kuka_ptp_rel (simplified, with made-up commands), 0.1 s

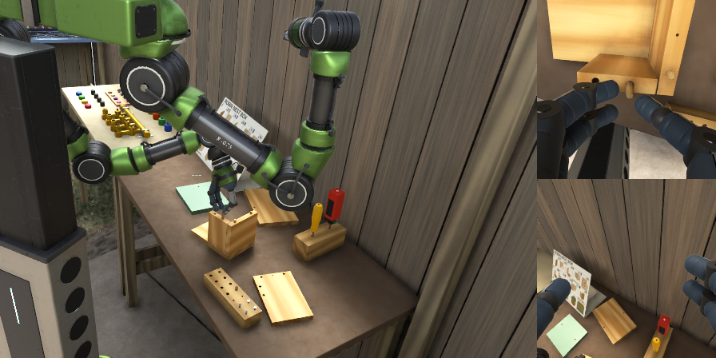R joints 76 53 128 121 -103 104, 374 -486 1573, 94 6 -33, 5 -100 -2, 96, tips 0 -57 145, 12 56 146, -12 56 147. L joints -55 24 87 30 -86 128, 364 -269 1031, 4 2 -100, -35 -94 -3, 13, tips 0 16 146, 12 -15 147, -12 -14 147. Torso joints 759. Base. Camera -684 -748 1781, 83 27 -48, 36 -93 11

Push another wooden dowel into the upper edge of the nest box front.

R: GRIP(96.7)
L: PTP_REL {A1 0.46, A2 -0.37, A3 -0.16, A4 0.19, A5 0.22, A6 -0.64}
L: GRIP(12.7)
